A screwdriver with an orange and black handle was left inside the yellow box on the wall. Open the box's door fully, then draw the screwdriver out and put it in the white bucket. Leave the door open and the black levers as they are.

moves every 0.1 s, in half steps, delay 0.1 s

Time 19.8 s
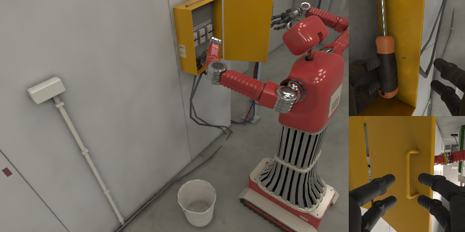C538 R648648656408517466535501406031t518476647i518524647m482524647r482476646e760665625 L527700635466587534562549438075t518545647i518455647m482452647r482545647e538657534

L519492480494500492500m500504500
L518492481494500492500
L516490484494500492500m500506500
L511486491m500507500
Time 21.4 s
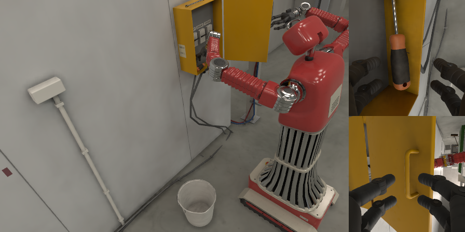C538 R648648656408517466535501406031t518476647i518524647m482524647r482476646e760665625 L527693635469590531563544436075t518545647i518455647m482455647r482545647e540653536

L503496500
hold
hold
hold
L499496504497498500500t500499500i500501500m500502500r500498500
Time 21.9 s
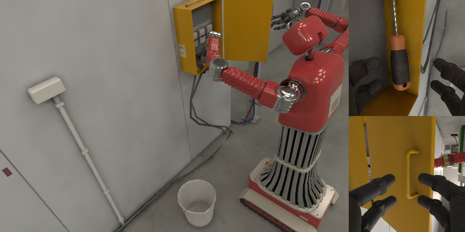C538 R648648656408517466535501406031t518476647i518524647m482524647r482476646e760665625 L527693635469590531563544436075t518545647i518455647m482455647r482545647e541653536

L497494510494498501500t500495500i500505500m500505500r500495500
L494492513494496501500
L493494512493496502500t500496500i500505500m500505500r500495500
L494498508493498502500t500495500i500505500m500505500r500495500
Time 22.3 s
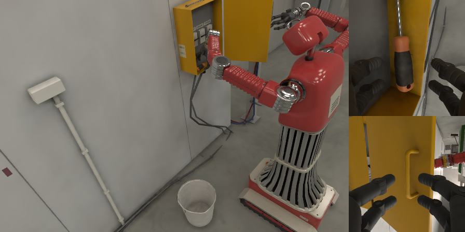C538 R648648656408517466535501406031t518476647i518524647m482524647r482476646e760665625 L526692637468591527565542436067t518541647i518458647m482459647r482541647e544652539

L496504507494498501500t500495500i500505500m500505500r500495500
L495510506t500495500i500505500m500505500r500495500
L493514505t500495500i500505500m500505500r500495500
L495514503t500495500i500505500m500505500r500495500
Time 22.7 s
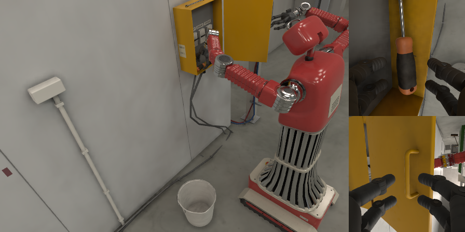C538 R648648656408517466535501406031t518476647i518524647m482524647r482476646e760665625 L525694639468592524565540435056t518536647i518464647m482464647r482536647e548653544

L496514502499500502500t500495500i500505500m500505500r500495500
L496512502t500494500i500505500m500505500r500495500
L496508502t500494500i500505500m500505500r500495500
L497504500t500494500i500506500m500505500r500494500
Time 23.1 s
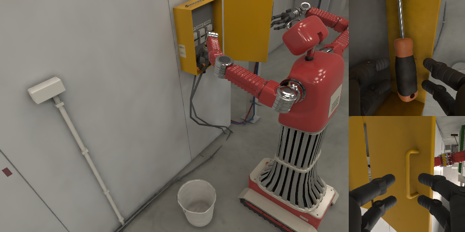C538 R648648656408517466535501406031t518476647i518524647m482524647r482476646e760665625 L523698640467592523565539435044t518529647i518469647m482470647r482530647e548655545

L500500500t500494500i500506500m500505500r500494500
Lt500494500i500506500m500505500r500494500
Lt500494500i500506500m500505500r500494500
Lt500494500i500506500m500505500r500494500
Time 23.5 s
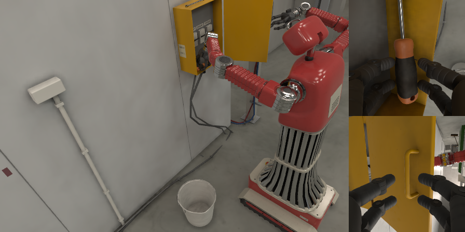C538 R648648656408517466535501406031t518476647i518524647m482524647r482476646e760665625 L523698640467592523565540435030t518521647i518476647m482475647r482524647e549655545

Lt500494500i500501500m500505500r500499500
Lt500499499i500502499m500501499r500498499
Lt500488495i500520493m500519494r500480493
Lt500477488i500536482m500535483r500464482
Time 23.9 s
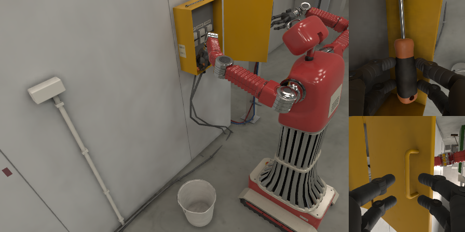C538 R648648656408517466535501406031t518476647i518524647m482524647r482476646e760665625 L523698640467592523565540435025t518518647i518477647m482477647r482523647e549655545

Lt500468482i500545472m500545473r500455472
L503492497t500470483i500544473r500456473
L505488494
L508478491r500458475
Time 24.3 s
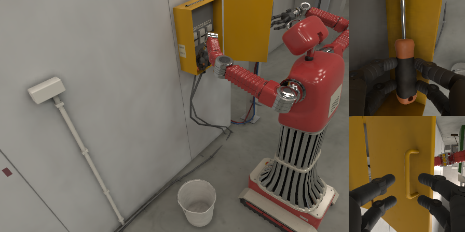C538 R648648656408517466535501406031t518476647i518524647m482524647r482476646e760665625 L523698640467592523565540435019t519515645i518480646m482479646r482520646e549655545

L512472489
L512472489
L511478491
L505484494
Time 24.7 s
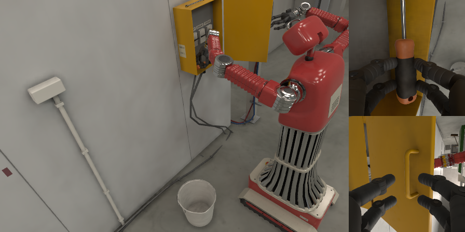C538 R648648656408517466535501406031t518476647i518524647m482524647r482476646e760665625 L525694638467592523565540435019t519515645i518480646m482479646r482520646e547653543

hold
hold
hold
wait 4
L513494485
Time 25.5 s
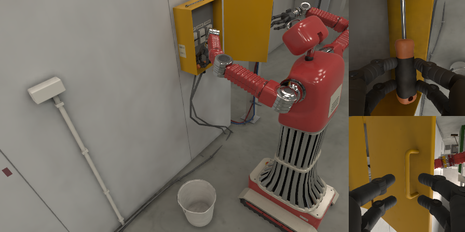C538 R648648656408517466535501406031t518476647i518524647m482524647r482476646e760665625 L526692637467592523565540435019t519515645i518480646m482479646r482520646e547652543

L526492472
L539490460
L546492455501500498500
L545498446498498493500
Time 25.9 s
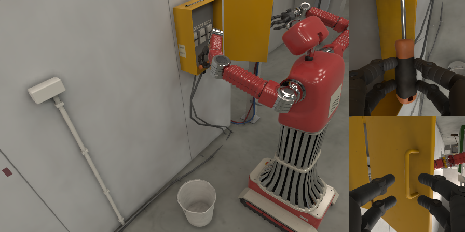C538 R648648656408517466535501406031t518476647i518524647m482524647r482476646e760665625 L530692633467591523565540435019t519515645i518480646m482479646r482520646e543651538

L537506434494496485500
L523520420493492481500
L506534409491490479500
L490546406490490481500t500472485m500544473
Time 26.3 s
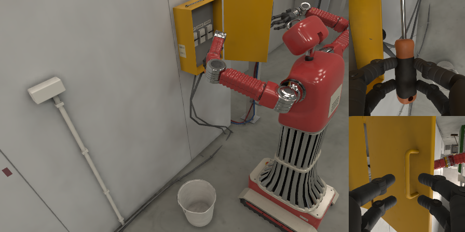C538 R648648656408517466535501406031t518476647i518524647m482524647r482476646e760665625 L538695617475595519571531437019t519515645i518480646m482479646r482520646e536651528

L479550407489490485500
L473554407490488487500
L469552412491488489500
L468554413491488489500
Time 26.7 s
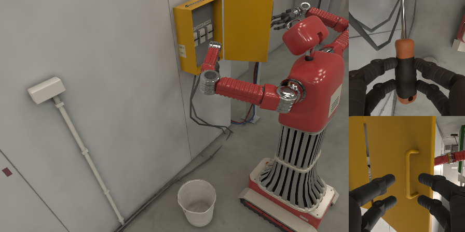C538 R648648656408517466535501406031t518476647i518524647m482524647r482476646e760665625 L534705600483598512577521440019t519515645i518480646m482479646r482520646e526657513

L465554414491488492500e478522430
Re497504503 L463556414492488494500
L461554415494490495500
L461558415491490495500
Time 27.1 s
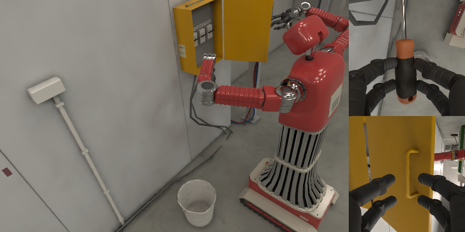C538 R648648656408517466535501406031t518476647i518524647m482524647r482476646e760664625 L526718579488599504584512447019t519515645i518480646m482479646r482520646e521663498

L460550420493488496500
L463554417493488496500
L461554415493488496500e499518429
L460556414493488496500
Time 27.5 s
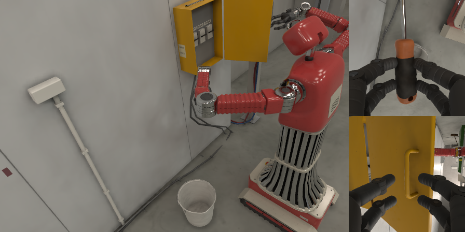C538 R648648656408517466535501406031t518476647i518524647m482524647r482476646e760665625 L517730562491600498588507453019t519515645i518480646m482479646r482520646e519670483

L461554415494488498500
L463556414494488498500
L461554415496488499500
L464552415494486501500
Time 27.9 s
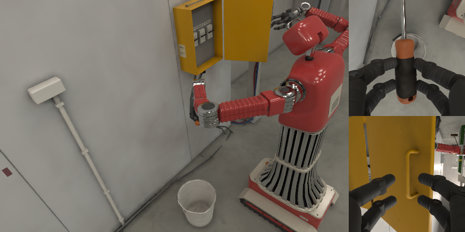C538 R648648656408517466535501406031t518476647i518524647m482524647r482476646e760665625 L509743544494600493592503461019t519515645i518480646m482479646r482520646e520674469

L466550416494486501500
L467552412496488499500
L466554409496488499500
L469550412496486502500
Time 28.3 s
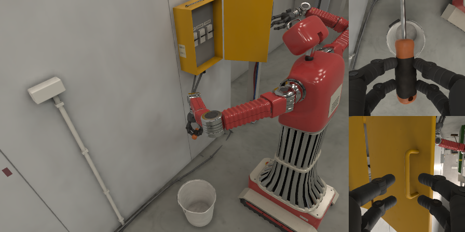C538 R648648656408517466535501406031t518476647i518524647m482524647r482476646e760665625 L501755526495599489595501470019t519515645i518480646m482479646r482520646e523678456

L472548412496484502500e519502453
L473548407497486500500
L476546407497486500500
L484542413497486500500
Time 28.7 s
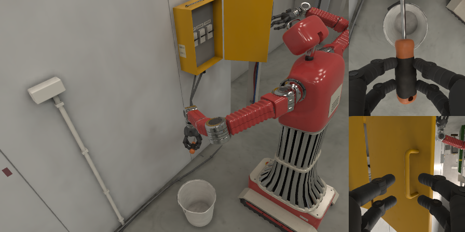C538 R648648656408517466535501406031t518476647i518524647m482524647r482476646e760665625 L495764510496599486598501479019t519515645i518480646m482479646r482520646e527679446

L489532426499488502500
L492524444499490502500
L497514463499494502500
L498504483t499473486i500544473m500544472r501458476
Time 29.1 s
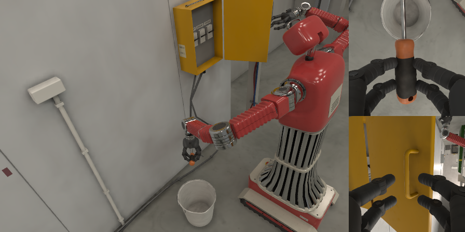C538 R648648656408517466535501406031t518476647i518524647m482524647r482476646e760665625 L492772493497599484599501488019t519515645i518480646m482479646r482520646e531680438

L501500493500498500500
hold
hold
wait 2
L500496500
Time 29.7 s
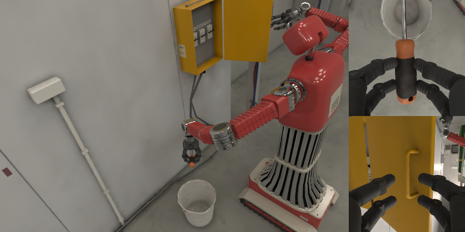C538 R648648656408517466535501406031t518476647i518524647m482524647r482476646e760665625 L492773492497599484599501489019t518515646i518480646m482479646r482520646e531680437

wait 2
R501500498 L502498501
R500506500e499508502 L502504501e500510500
R500514500e499512502 L500514500e500522500
R500522500e498518499 L500524497e500532497
R500530500498500499500e500520497 L501528498e500536497
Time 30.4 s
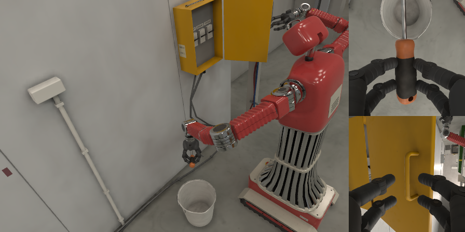C538 R648650656408517466535501406031t518476647i518524647m482524647r482476646e760666625 L492775492497599483599501489019t518515646i518480646m482479646r482520646e531682437

R500538500e500526497 L501536498e500544497
R500540500e501526496 L500540500500500500500e498546499
R501550498e501528493 L501550498e497550500
R500550500e501532493 L501550498e497552500
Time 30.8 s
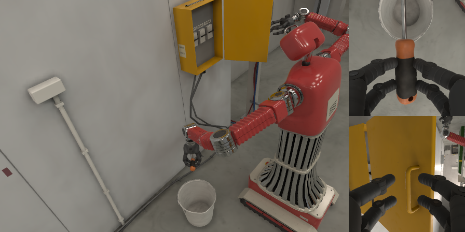C538 R648658657408517466535500406031t518476647i518524647m482524647r482476646e760671624 L492783492497599483599501489019t518515646i518480646m482479646r482520646e531690437

R500546500e498534496 L500546500500500500500e498550499
R500546500e498534496 L501544498e497548500
R500542500e498534496 L500542500e497546500
R500544500e498534496 L501542498e498546499
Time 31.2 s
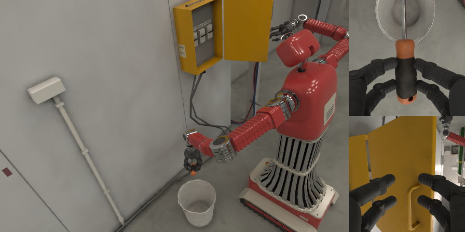C538 R647669657408517466535500406031t518476647i518524647m482524647r482476646e760678623 L492794492497598483599501489019t518515646i518480646m482479646r482520646e531701437

R501538498e498532496 L501538498e498542499
R501536498e498528496 L501534498500500500500e497538500
R503536500e498528496 L500536500e496538502
R500536500e497528497 L500538500e496538502
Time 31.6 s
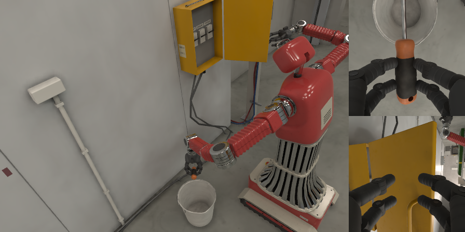C538 R647678657408517466535500406031t518476647i518524647m482524647r482476646e760685622 L492803491497598483599501489019t518515646i518480646m482479646r482520646e530710436

R500534500e495528496 L502534501e497536500
R501538498498500499500e495530496 L503536500e497538500
R501540498e497532495 L501538498e497540500
R501538498e497530495 L501540498e497538500
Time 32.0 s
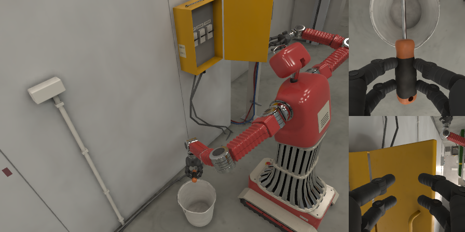C538 R647686657408518466535499406031t518476647i518524647m482524647r482476646e759691621 L492811492497598483599501489019t518515646i518480646m482479646r482520646e529718436

R500538500e495530496 L500538500e496536502
R500538500e495530496 L500536500e496536502
R501538498e497530495 L501536498e497536500
R501532498e497528495 L501532498e497532500
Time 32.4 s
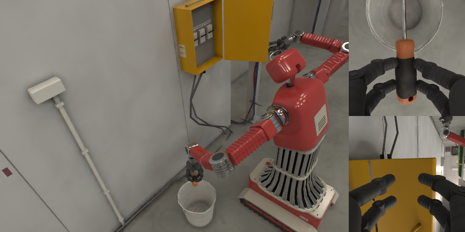C538 R647694657408518466535499406031t518476647i518524647m482524647r482476646e759697620 L492819492497598483599501489019t518515646i518480646m482479646r482520646e529725436

R501534498e494528495 L501534498e496532502
R500538500e494532495 L500538500e496536502
R501542498e495534493 L500542500e495538503
R503536500e495532493 L501536498e496534502
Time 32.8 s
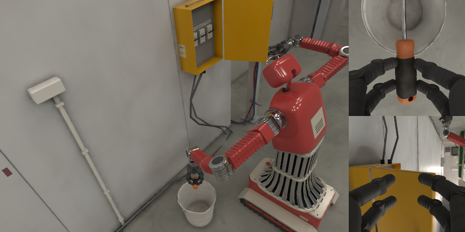C538 R647703657408518465535499406031t518476647i518524647m482524647r482476646e758703619 L493828492498598483599501489019t518515646i518480646m482479646r482520646e528733437

R503536500e494532495 L500536500e496534502
R501540498e494534495 L501538498e495534503
R501538498e495532493 L500536500e495532503
R503538497e492532494 L500536500e495532503
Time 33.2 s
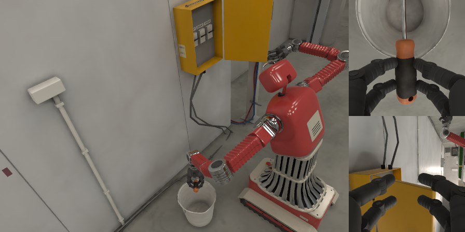C538 R647712657408518466535499406031t518476647i518524647m482524647r482476646e757710617 L493837491498598483599500489019t518515646i518480646m482479646r482520646e527740437

R501538498e492534494 L500540500e495534503
R501538498e492536494 L500538500e495530503
R503538497502500501500e494536492 L500536500e493528505
R503538497e494534492 L501538498e493528505
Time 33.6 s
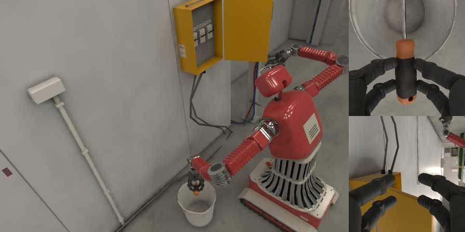C538 R647721657408518466535499406031t518476647i518524647m482524647r482476646e755717616 L492845492497599483599501489019t518515646i518480646m482479646r482520646e526746438

R503534497e494532492 L499534502e493526505
R504530498e492532494 L499528502502500501500e496520505
R503520497e492530494 L500520500e496514505
R503510497502500501500e494520495 L500510500e497506503
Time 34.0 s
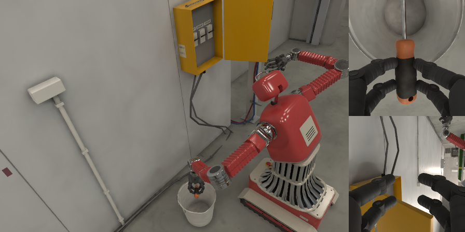C538 R648728657408518466535499406031t518476647i518524647m482524647r482476646e754724614 L492853492497599483599501489019t518515646i518480646m482479646r482520646e525752439

R503504497 L500504500502500501500e499498502
L500498500
hold
R500500500
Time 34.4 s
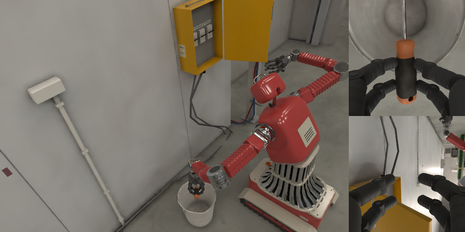C538 R648730656408517466535500406031t518476647i518524647m482524647r482476646e753727612 L492855492497599484599502489019t518515646i518480646m482479646r482520646e525752439

hold
hold
L501510498500498500500
L501526498500492500500t500473486i500543472m500544471r500458477
L501550498500486500500
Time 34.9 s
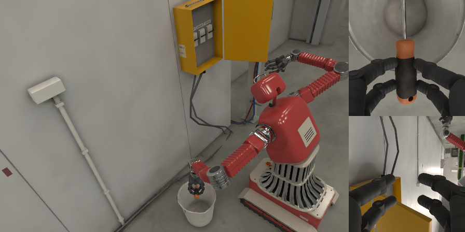C538 R648730656408517466535500406031t518476647i518524647m482524647r482476646e753727612 L492855492497599484599502490019t518515646i518480646m482479646r482520646e524752439

L504568498502482501500
R501498498 L504586498502482501500
L503594497500484503500
L503600497499488502500
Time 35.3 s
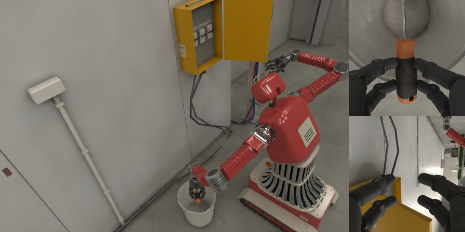C538 R648730656408517466535500406031t518476647i518524647m482524647r482476646e753727612 L493869492498599484600502501019t518516646i518481646m482480645r482520646e522762442

L501602498500492500500
L500602500
L500604500
L501600498
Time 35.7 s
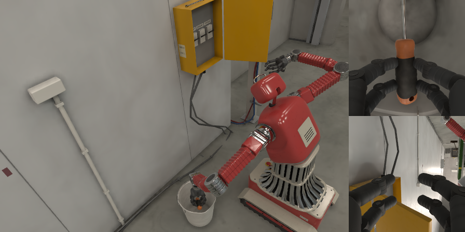C538 R648730656408517466535500406031t518476647i518524647m482524647r482476646e753726612 L493888491499599483600502508019t518516646i518481646m482480645r482521646e521778447

L503602500m500543472r500457475
L500596500
L500590500
L501578498
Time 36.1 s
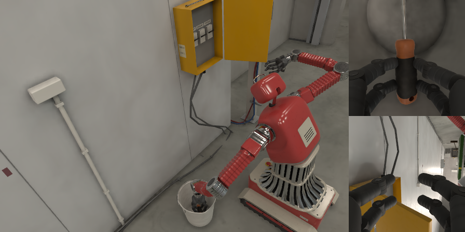C538 R648730656408517466535500406031t518476647i518524647m482524647r482476646e753726612 L493913491500599483600502508019t518516646i518481646m482480645r482521646e524795454

L501566498
L498546499
L500534500
L500524500
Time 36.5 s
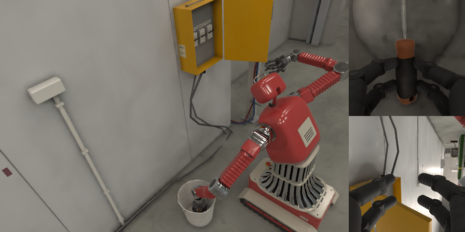C538 R648730656408517466535500406031t518476647i518524647m482524647r482476646e753726612 L493928491500599483600502508019t518516646i518481646m482480645r482521646e527806461

L502524501
L500520500
L500516500
L500510500
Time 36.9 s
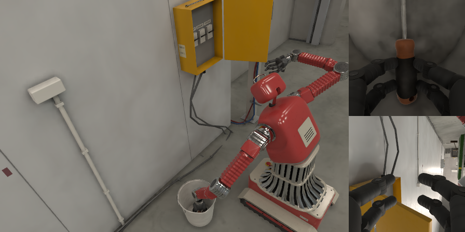C538 R648730656408517466535500406031t518476647i518524647m482524647r482476646e753727612 L493933491499599483600502508019t518516646i518481646m482480645r482521646e528810464

hold
hold
hold
Lt500481492i500530485m500531485r500470486
Lt500496499i500508498m500508498r500492498
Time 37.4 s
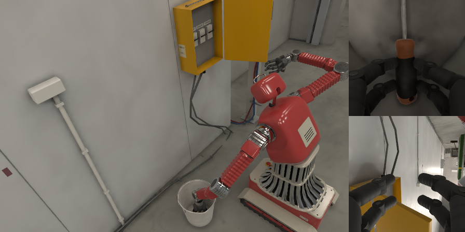C538 R648730656408517466535500406031t518476647i518524647m482524647r482476646e753727612 L493935491499599483600502507019t518516646i518481646m482480645r482521646e528811465

Lt500501500i500499500m500500501r500500501
Lm500499500r500501500
Lt500500499
Lt500501500i500499500m500500499r500500499
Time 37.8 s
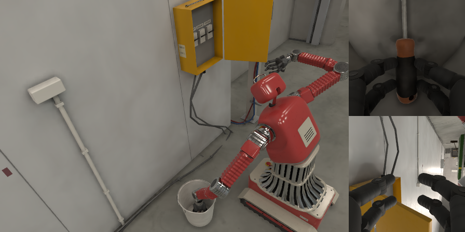C538 R648730656408517466535500406031t518476647i518524647m482524647r482476646e753727612 L493935491499599483600502507022t519517646i518479646m482478647r482523647e528811465

Lt500504500i500496500m500497499r500503499
Lt500509500i500493500m500493500r500507499
Lt500512500i500490500m500490500r500509500
Li500493500m500493501r500506500
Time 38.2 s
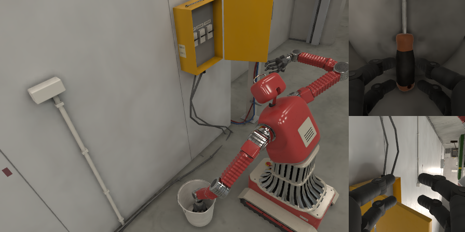C538 R648730656408517466535500406031t518476647i518524647m482524647r482476646e753727612 L493935491499599483600502507026t519520646i518477646m482476646r482524646e528811465

hold
Lm500500501
L499492502
L499478504
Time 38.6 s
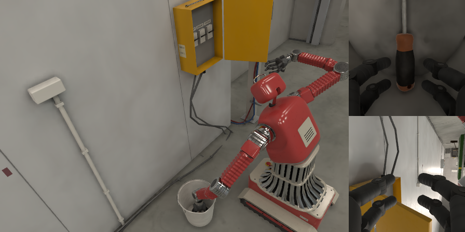C538 R648730656408517466535500406031t518476647i518524647m482524647r482476646e753727612 L493935491499599483600502507045t519530646i518469646m482468647r482531646e528811465

L501462506
L501448506502500501500
L501436506
L500420503506500499500
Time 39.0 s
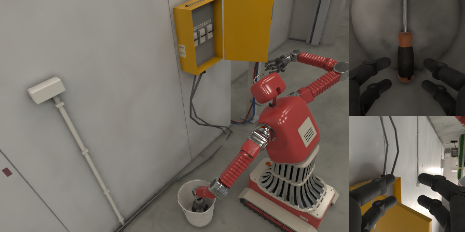C538 R648730656408517466535500406031t518476647i518524647m482524647r482476646e753727612 L493927492498599484600503508045t519530646i518469646m482469647r482531646e527807461

L500410500508500499500
L500400497510500501500
L501394498510500501500
L501394498510500501500
